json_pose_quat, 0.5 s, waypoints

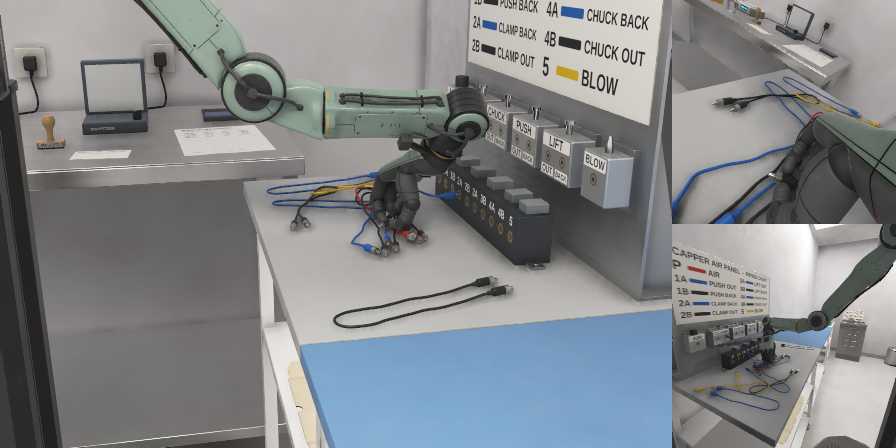R 559 27 2, -20 -6 -98, -28 96 0, 6, tips 23 38 128, 24 73 131, 8 53 90, -13 48 80. Base. Camera 219 -1326 477, 17 93 -32, 98 -18 -1
{"arm": {"position": [0.559, 0.027, 0.002], "rotation": [0.106, 0.141, -0.984, 0.016], "gripper": 0.006, "thumb": [0.023, 0.038, 0.128], "index": [0.024, 0.073, 0.131], "middle": [0.008, 0.053, 0.090], "ring": [-0.013, 0.048, 0.080]}, "base": [0.000, 0.000, 0.000]}

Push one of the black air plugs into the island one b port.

{"arm": {"position": [0.559, 0.029, 0.001], "rotation": [0.108, 0.141, -0.984, 0.015], "thumb": [0.022, 0.036, 0.128], "index": [0.024, 0.067, 0.131], "middle": [0.008, 0.052, 0.090], "ring": [-0.013, 0.049, 0.079]}, "base": [0.000, 0.000, 0.001]}
